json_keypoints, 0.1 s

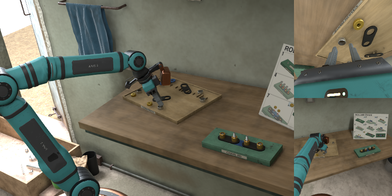R 480 -97 912, 31 -20 -93, 54 84 0, 37. Camera -495 -1451 1809, 49 74 -46, 78 -61 -14
{"arm": {"points": [442.6, -73.1, 1023.5, 464.1, -121.4, 912.0, 495.3, -73.3, 911.9]}}

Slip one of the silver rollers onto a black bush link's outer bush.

{"arm": {"points": [442.5, -73.1, 1008.2, 463.5, -121.6, 896.7, 495.1, -73.7, 896.6]}}
